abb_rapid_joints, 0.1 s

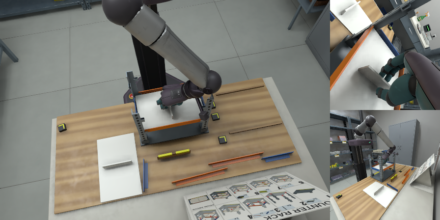R joints 11 85 43 83 102 -89 -30, 460 24 155, -33 -6 -94, -2 -100 7, 17, tips 15 30 125, 24 62 125, 6 63 125, -10 41 58, -22 39 53. Torso joints 973. Base. Camera 929 -40 992, -47 4 -88, 19 98 -5
MoveAbsJ [11.1,85.1,42.5,82.6,101.9,-89.0,-30.4], vmax, fine, tool0;
g_MoveTo 17.2;
Set_thumb [14.8,30.1,124.6];
Set_index [23.9,61.9,125.2];
Set_middle [6.4,62.6,125.0];
Set_ring [-9.6,40.9,58.0];
Set_little [-21.6,39.5,52.8];
Set_torso [972.8];
Set_base [0.0,0.0,0.0];

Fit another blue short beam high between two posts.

MoveAbsJ [11.2,84.5,42.8,83.1,102.1,-89.2,-30.4], vmax, fine, tool0;
g_MoveTo 18.1;
Set_thumb [15.2,30.3,124.6];
Set_index [23.9,62.9,125.2];
Set_middle [6.4,63.5,125.0];
Set_ring [-9.6,40.8,61.7];
Set_little [-21.0,39.4,55.9];
